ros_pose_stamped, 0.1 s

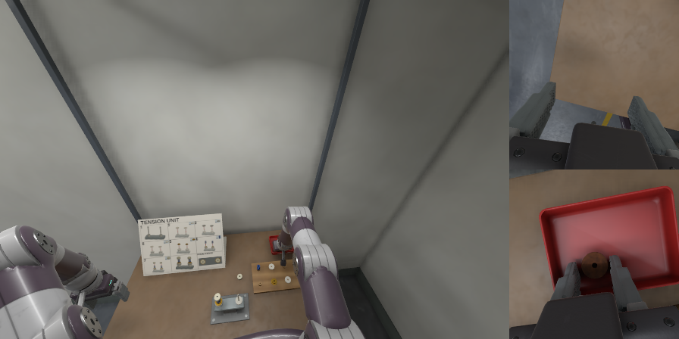R 546 -289 24, 38 -8 -92, -13 -99 3, 40. L 380 429 238, 0 0 -100, 0 -100 0, 94. Base. Camera 30 -19 960, 81 -19 -56, -23 -97 0
right_pose: {position: {x: 0.5459, y: -0.2895, z: 0.0241}, orientation: {x: 0.979, y: -0.058, z: 0.194, w: 0.029}}
right_gripper: {position: 0.0399}
left_pose: {position: {x: 0.3802, y: 0.4285, z: 0.2375}, orientation: {x: 1.000, y: 0.000, z: -0.001, w: 0.001}}
left_gripper: {position: 0.0940}
base: {forward: 0.0000, left: 0.0000, turn_left: 0.000}

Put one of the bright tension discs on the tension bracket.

right_pose: {position: {x: 0.5460, y: -0.2892, z: 0.0317}, orientation: {x: 0.979, y: -0.058, z: 0.193, w: 0.029}}
left_pose: {position: {x: 0.3804, y: 0.4285, z: 0.2374}, orientation: {x: 1.000, y: 0.000, z: -0.001, w: 0.001}}
base: {forward: -0.0001, left: 0.0000, turn_left: 0.000}
